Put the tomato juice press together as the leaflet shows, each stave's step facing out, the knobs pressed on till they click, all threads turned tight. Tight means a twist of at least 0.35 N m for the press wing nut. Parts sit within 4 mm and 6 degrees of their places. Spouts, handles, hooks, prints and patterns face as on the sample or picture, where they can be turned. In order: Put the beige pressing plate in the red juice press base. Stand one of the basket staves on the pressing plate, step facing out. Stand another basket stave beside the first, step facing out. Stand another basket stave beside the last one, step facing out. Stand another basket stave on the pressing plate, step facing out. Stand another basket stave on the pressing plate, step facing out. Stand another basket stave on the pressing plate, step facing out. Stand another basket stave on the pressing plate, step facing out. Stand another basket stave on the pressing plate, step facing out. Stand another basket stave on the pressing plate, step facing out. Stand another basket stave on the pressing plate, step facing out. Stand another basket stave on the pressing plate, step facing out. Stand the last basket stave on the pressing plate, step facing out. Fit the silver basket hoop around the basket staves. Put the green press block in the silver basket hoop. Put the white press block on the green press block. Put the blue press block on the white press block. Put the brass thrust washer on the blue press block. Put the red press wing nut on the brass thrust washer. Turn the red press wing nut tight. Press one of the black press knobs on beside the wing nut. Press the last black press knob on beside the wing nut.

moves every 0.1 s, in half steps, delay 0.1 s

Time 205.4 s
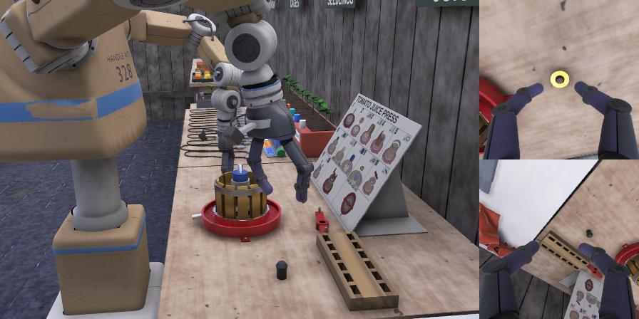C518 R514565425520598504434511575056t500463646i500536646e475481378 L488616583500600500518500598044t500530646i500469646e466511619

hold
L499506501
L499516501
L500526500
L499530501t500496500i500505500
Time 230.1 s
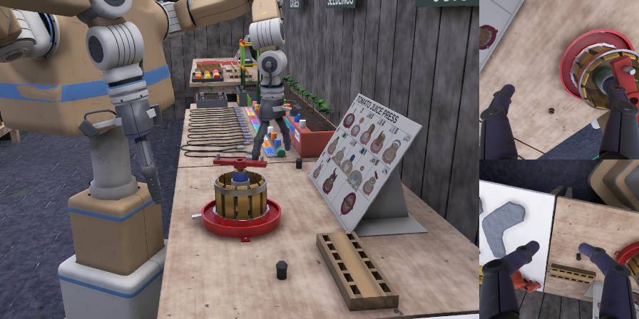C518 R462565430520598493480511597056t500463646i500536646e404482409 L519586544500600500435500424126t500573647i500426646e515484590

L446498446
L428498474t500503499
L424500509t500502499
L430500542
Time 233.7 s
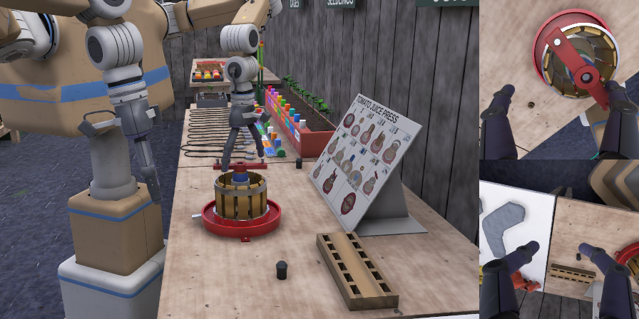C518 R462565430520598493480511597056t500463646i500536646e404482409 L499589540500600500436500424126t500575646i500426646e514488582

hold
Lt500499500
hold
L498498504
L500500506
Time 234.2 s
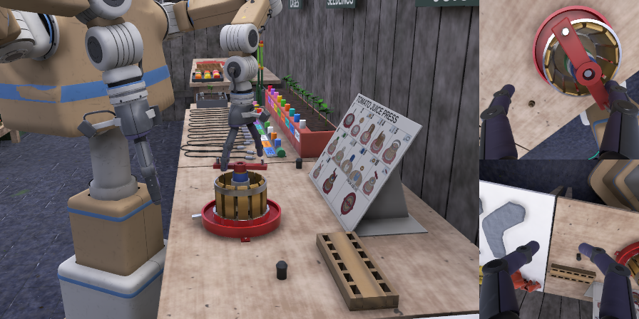C518 R462565430520598493480511597056t500463646i500536646e404482409 L499589540500600500435500424126t500575646i500426646e514488583

hold
L498498504
Le496492493
hold
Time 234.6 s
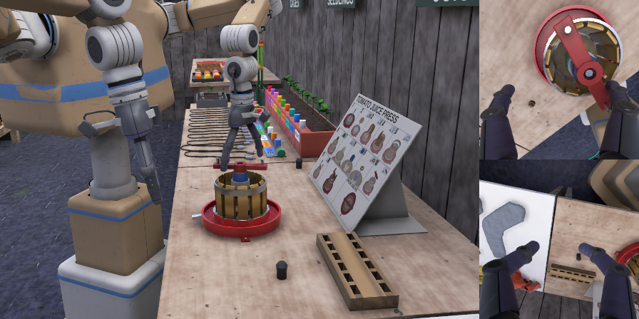C518 R462565430520598493480511597056t500463646i500536646e404482409 L499589541500600500436500424126t500575646i500426646e514488583

L498498504t500499501
L497498508
L496496514t500498501
L496496514
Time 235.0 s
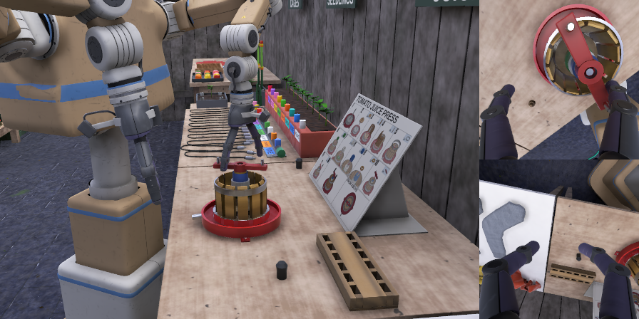C518 R462565430520598493480511597056t500463646i500536646e405481409 L499589541500600500436500424126t500575646i500426646e514487583

L496498514
L498498515
L498498515
L499498514
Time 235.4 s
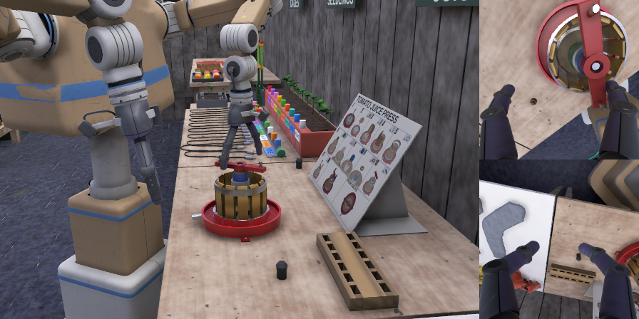C518 R462565430520598493480511597056t500463646i500536646e404481409 L499589544500600500436500423126t500574646i500426646e515487585

L499498514t500499500
L499498517
L500498518
L502498517
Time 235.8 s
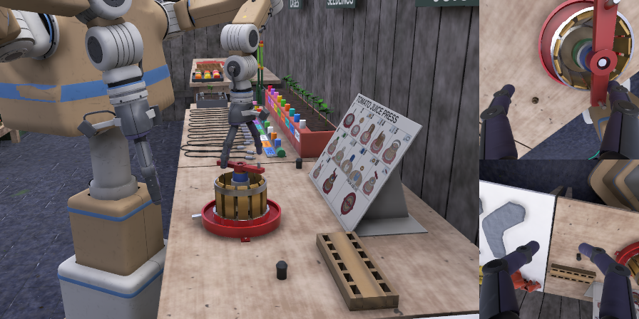C518 R462565430520598493480511597056t500463646i500536646e404481409 L499589546500600500436500423126t500576645i500426646e515487587

L502496517
L502496517t500495502
L503498519t500493503
L503498519t500491503
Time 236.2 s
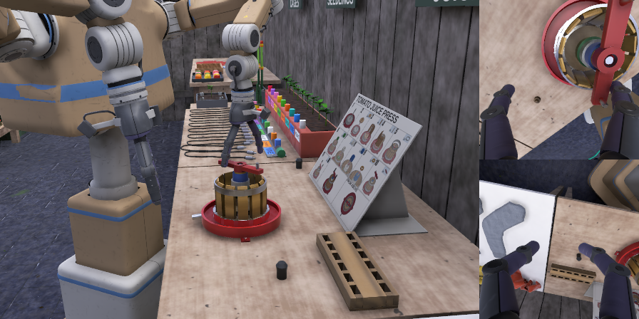C518 R462565429520598493480511597056t500463646i500536646e405481409 L500589548500600500436500423126t500580644i500426646e516487589

L506496519t500490504
L507496520t500488505
L509498522t500486506
L512498522t500483507
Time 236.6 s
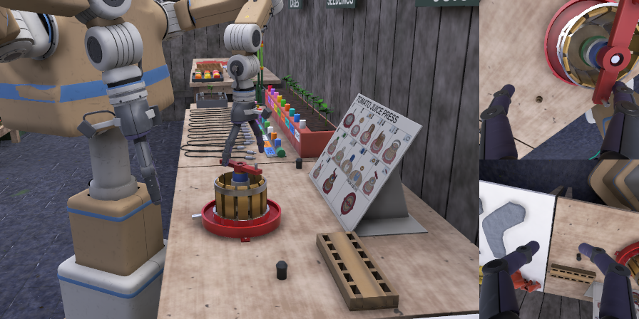C518 R462565429520598493480511597056t500463646i500536646e405481409 L501589549500600500436500423126t500583642i500426646e516487591

L512496522t500480508
L514496522t500477509
L516496523t500475509
L498498504500500500500t500472510
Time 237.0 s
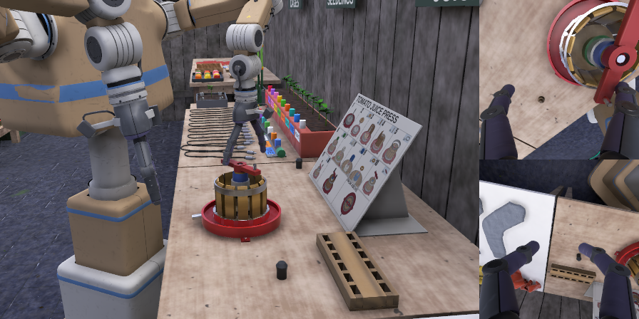C518 R462565429520598493480511597056t500463646i500536646e405481409 L502589551500600500436500423126t500586641i500426646e516487593

L496498501t500469511
Lt500470509
Lt500472508
Lt500472508
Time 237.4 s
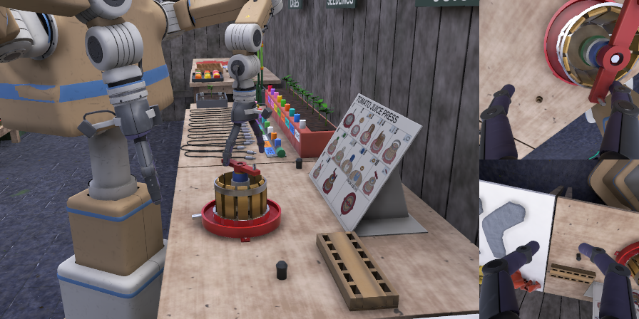C518 R462565430520598493480511597056t500463646i500536646e405481409 L501589549499600499436499423126t500578644i500426646e516487592

Lt500472507
L509496516
L509480516t500472507
L509460516501498499500t500487504i500508500
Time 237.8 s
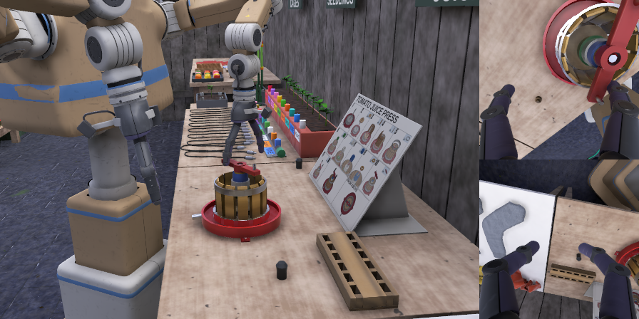C518 R462565430520598493480511597056t500463646i500536646e405481409 L500588549499600499436498423126t500576645i500426646e516487592

L509434516501492499500t500495502i500512500
L508422517499482501500t500502499i500512500
L507436520499462501500t500509497i500511500
L515452529500444500500t500505498i500511500
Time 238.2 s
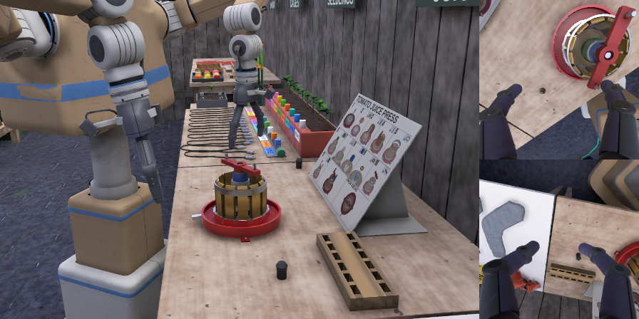C518 R462565430520598493480511597056t500463646i500536646e405481409 L503575552500600499444499417116t500571647i500439647e514479597

L522470542500434500500i500512500e494484551
L526490552501432501500i500511500
L527506554501432501500i500512500
L527518554500432500500i500512500
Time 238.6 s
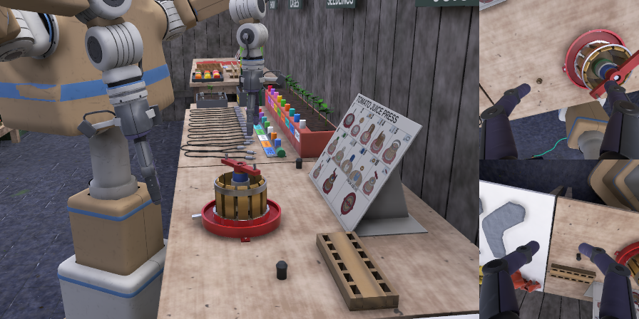C518 R462565430520598493480511597056t500463646i500536646e404481409 L508571561500600499490499400106t500574646i500451647e513475608

L527522551501432499500i500512500
L527522551501432499500i500512500
L526522552501430499500i500512500
L526520552500432500500t500499500i500508500e492516542
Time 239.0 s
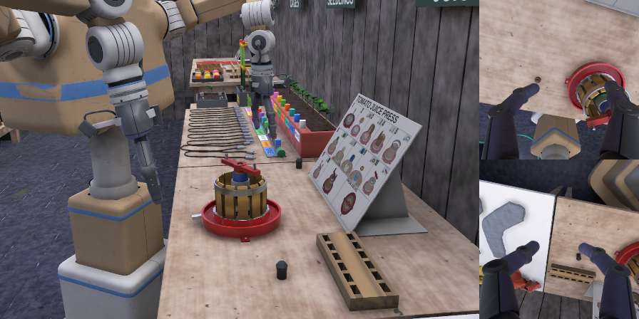C518 R462565430520598493480511597056t500463646i500536646e404481409 L514576572500600500541500409092t500574646i500465647e514481619

L527520551500432500500t500490501i500506499e491514541
L526520552501432499500t500490500i500505500e492522539
L524520551501434499500t500482500e492524536
L527522551501432499500t500483499
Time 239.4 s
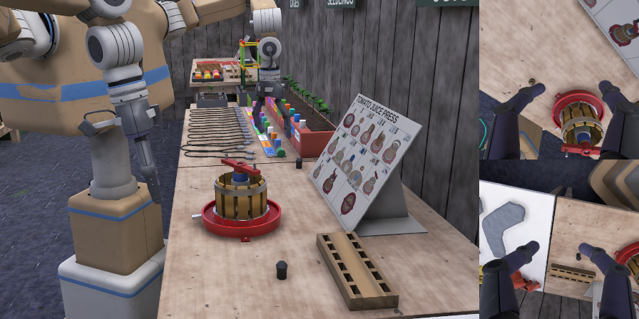C518 R462565430520598493480511597056t500463646i500536646e404482409 L520581583500600500581500441075t500565647i500473646e512485629

L526522550500432500500t500483499
L526520552500432500500t500485500
L526520552501432499500t500487500
L526520550501434499500t500489500
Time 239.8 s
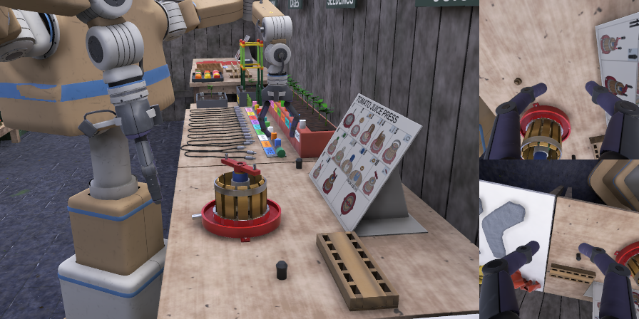C518 R462565430520598493480511597056t500463646i500536646e404481409 L527586594500600500599500489053t500544646i500475647e509490637

L526522550500434500500t500488500
L526520550500432497500t500488500
L524520551501432499500t500498500i500505499
L524520548501434499500t500494498i500512496
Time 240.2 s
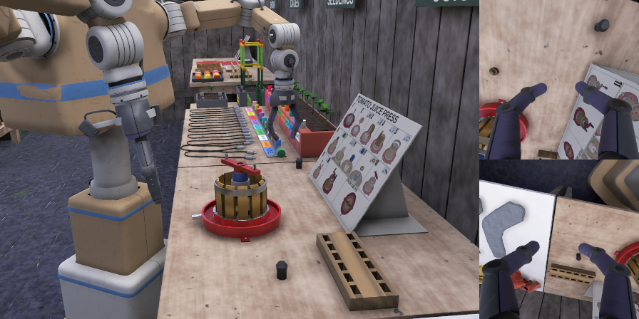C518 R462565430520598493480511597056t500463646i500536646e404481409 L533591605500600500592500540039t500530646i500475647e506495644

L526520550501432499500t500497499i500503499
L526520550500432497500t500491498i500507498
L526520550499432499500t500498501i500493502
L524520551500432500500
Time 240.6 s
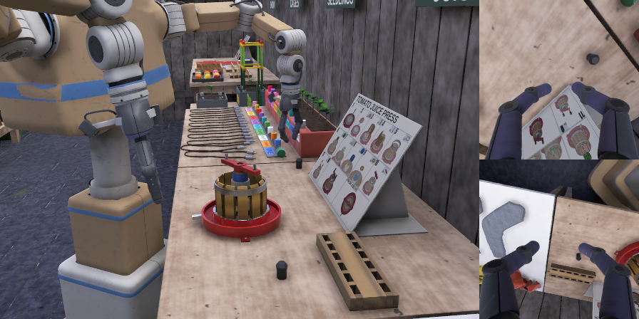C518 R462565430520598493480511597056t500463646i500536646e405481409 L539596616500600500560500580026t500525645i500482645e504499647

L526520550501432499500
L526520550501432499500
L524520548500434497500
L524522548500432497500
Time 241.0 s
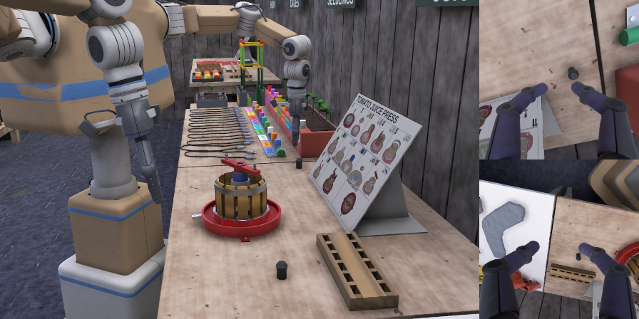C518 R462565430520598493480511597056t500463646i500536646e405481409 L545602627500600500513500599034t500526646i500476646e504503648

L519528539501436499500
L514534528501446499500
L508536515500468497500
L501532507499486499500
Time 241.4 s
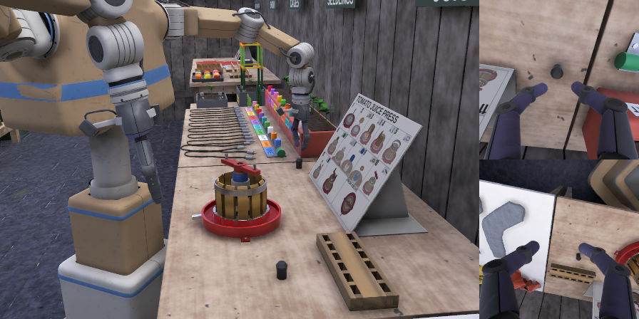C518 R462565430520598493480511597056t500463646i500536646e405481409 L550609635500600501469499595034t500526646i500476646e505507646

L500516503
L497502500501500499500
hold
L497496500
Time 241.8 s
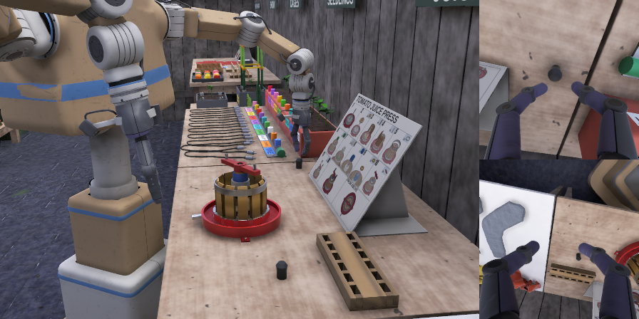C518 R462565430520598493480511597056t500463646i500536646e405481409 L550613635500600501466500594034t500526646i500476646e506510644

hold
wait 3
L496496496
L496494496
hold
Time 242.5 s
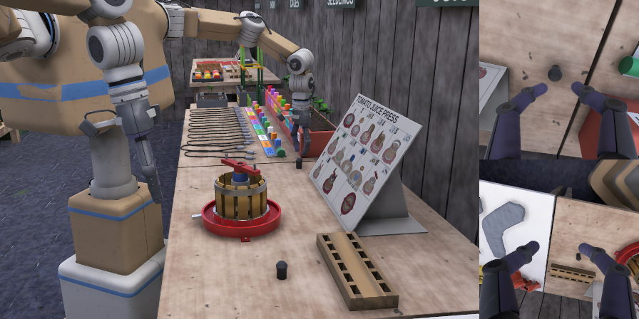C518 R462565430520598493480511597056t500463646i500536646e405481409 L550613635501600501466500594034t500526646i500476646e506510644

L496496498
hold
hold
L493504493
L489512488
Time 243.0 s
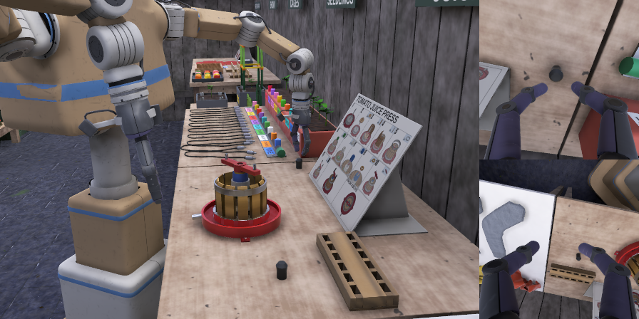C518 R462565430520598493480511597056t500463646i500536646e405481409 L550612635501600501466500594034t500526646i500476646e506510644

L491524490
L495532494t500495500i500505500
L497530497
L497522500t500495500
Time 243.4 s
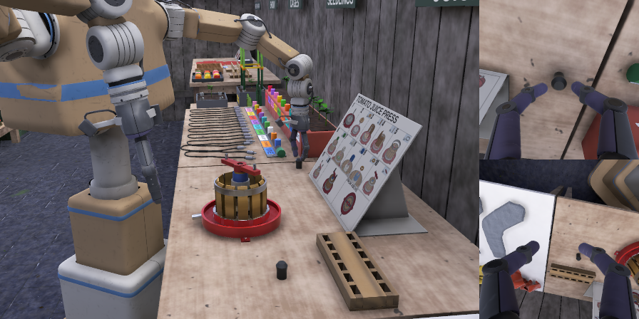C518 R462565430520598493480511597056t500463646i500536646e405481409 L549618633500600501466499594033t500525646i500476646e506513643

L496512498t500495500i500505500
Lt500495500i500505500e506498492
L497496500t500495500
Lt500498499i500503499
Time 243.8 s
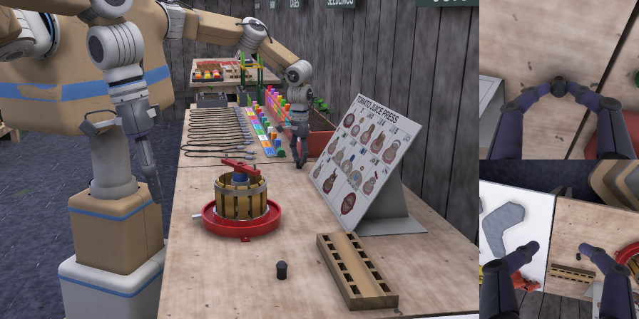C518 R462565430520598493480511597056t500463646i500536646e405482409 L548622633500600501466499594021t500519646i500481647e507515641

Lt500494497i500511496
Lt500489495i500518492
L497494500t500487495i500519492
L497480500i500519492
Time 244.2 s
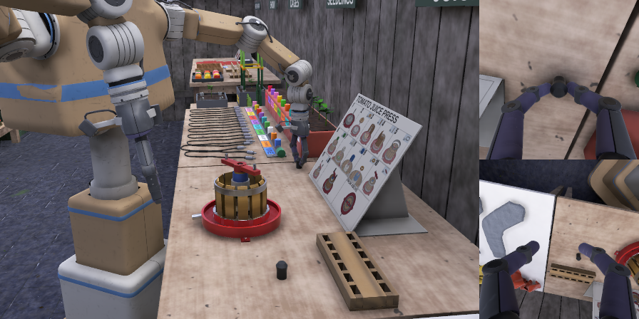C518 R462565430520598493480511597056t500463646i500536646e404482409 L549622633501600501466500594018t500517646i500483646e507514641

L496464498i500518493
L491450490500510500500
L483444478500520500500
L472450460500530500500
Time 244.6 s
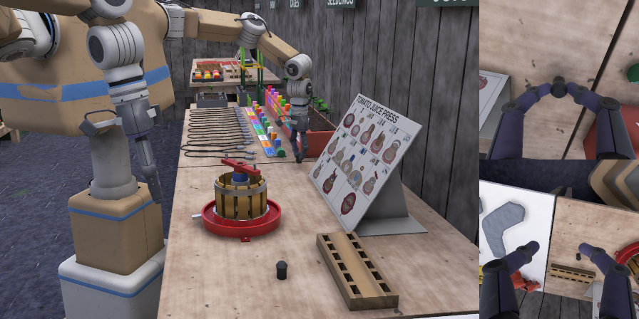C518 R462565430520598493480511597056t500463646i500536646e404482409 L548615632501600501469500595017t500517645i500483646e506510644

L462456443501538501500
L452454425501546501500
L445452415499552501500
L441450413500554503500e514476485
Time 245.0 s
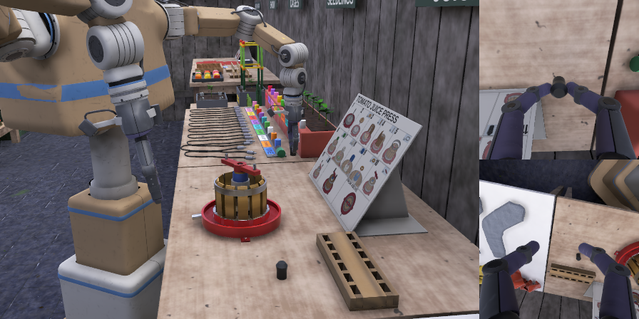C518 R462565430520598493480511597056t500463646i500536646e405482409 L541605620501600501496499600017t500517645i500483646e504505647

L441450413501554501500e520474474
L444452413501554501500e525476462
L442452412500554503500e528478456
L441452413500554503500e530476446
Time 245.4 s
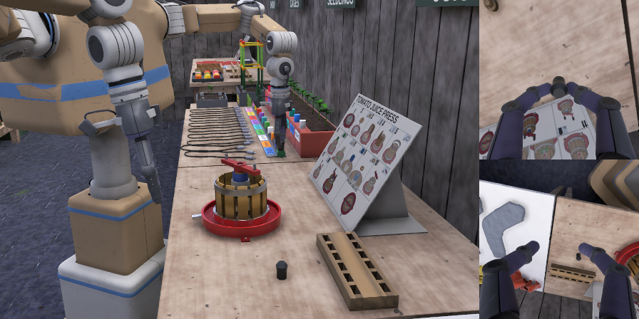C518 R462565430520598493480511597056t500463646i500536646e405481409 L528595602502600501536498593017t500517645i500483646e507500643

L440452412500556503500e532470437
L442452412500554503500e531460421
L442450412500554503500e527450416
L444452413499554501500e519454410
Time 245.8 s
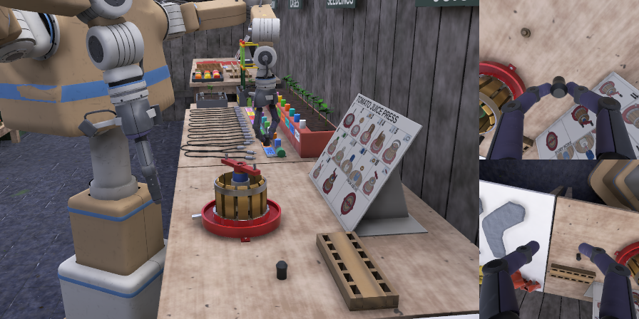C518 R462565430520598493480511597056t500463646i500536646e405482409 L516585583501600501571498570017t500517645i500483646e513493630

L442454415499554501500e512456409
L442452415500552503500e502446404
L442450415501554501500e493444399
L448454421500550500500e486456410
